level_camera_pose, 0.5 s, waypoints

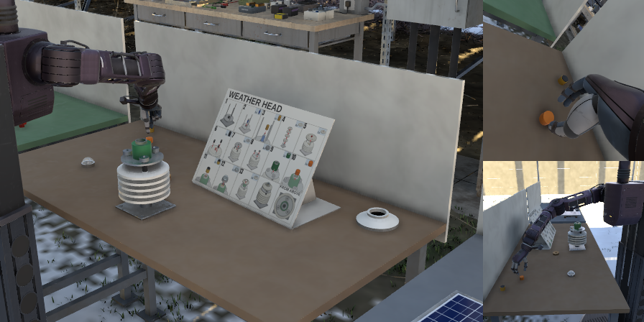R -331 737 2214, 0 100 3, -1 -3 100, 34, tips 13 16 104, 20 63 106, 5 63 105, -8 34 56, -18 33 50. Base. Camera 791, 0 36 93, 100 1 0
R417684803500600503499497600034t500500500i500500500m500500500r500500500l500500500 B500500500

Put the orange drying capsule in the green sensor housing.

R417693804500600503499497600034
